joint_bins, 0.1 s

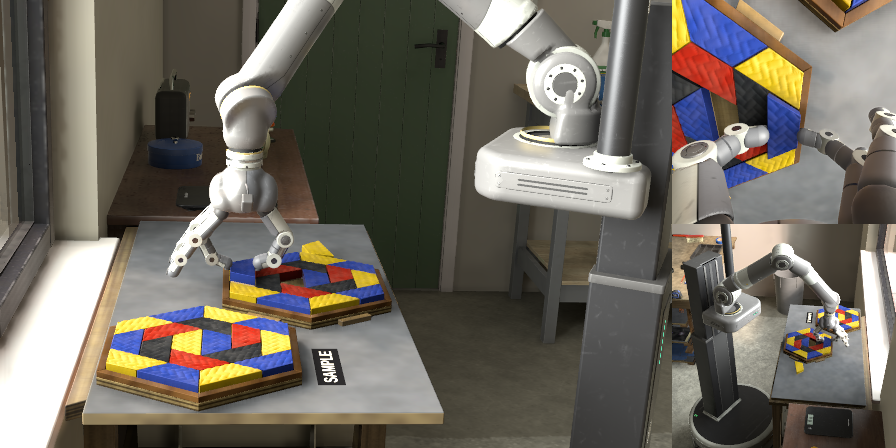R joints -15 47 26 103 -42 44 19, 507 316 896, 0 0 -100, 88 48 0, 33, tips 0 -31 158, 30 113 166, 0 26 160, -30 113 166. Torso joints 836. Base. Camera -270 1809 1465, 36 -89 -28, -92 -39 5

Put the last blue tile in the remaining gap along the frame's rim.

127 129 127 128 128 127 129 31 128 128 128 128 128 128 128 128 128 128 128 128 128 128 128 128
